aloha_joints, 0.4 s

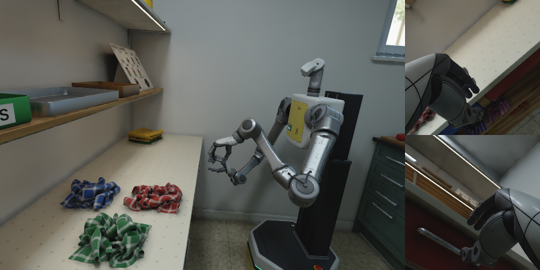R joints 9 22 -46 68 -122 -72 145, 581 -144 729, 100 -4 -7, 7 0 100, 42, tips 14 22 134, 25 80 135, 6 79 135, -11 80 132. L joints 25 44 -27 137 27 -91 44, 566 220 904, 14 -3 -99, -97 20 -14, 26, tips 15 -30 134, 25 -72 136, 7 -72 135, -11 -72 132. Torso joints 659. Base. Camera 672 1265 1313, -2 -97 -26, -100 0 7
[0.432, 0.759, -0.466, 2.383, 0.473, -1.582, 0.772, 0.25, 0.015, -0.030, 0.134, 0.025, -0.072, 0.136, 0.007, -0.072, 0.135, -0.011, -0.072, 0.132, 0.163, 0.382, -0.809, 1.194, -2.121, -1.261, 2.531, 0.40, 0.014, 0.022, 0.134, 0.025, 0.080, 0.135, 0.006, 0.079, 0.135, -0.011, 0.080, 0.132, 0.659, 0.000, 0.000, 0.000]

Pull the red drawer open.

[0.467, 0.767, -0.445, 2.397, 0.516, -1.622, 0.782, 0.25, 0.015, -0.029, 0.134, 0.025, -0.072, 0.136, 0.007, -0.072, 0.136, -0.011, -0.072, 0.132, 0.162, 0.384, -0.807, 1.199, -2.120, -1.257, 2.528, 0.40, 0.014, 0.022, 0.134, 0.025, 0.080, 0.135, 0.006, 0.079, 0.135, -0.011, 0.080, 0.132, 0.640, 0.000, 0.000, 0.000]
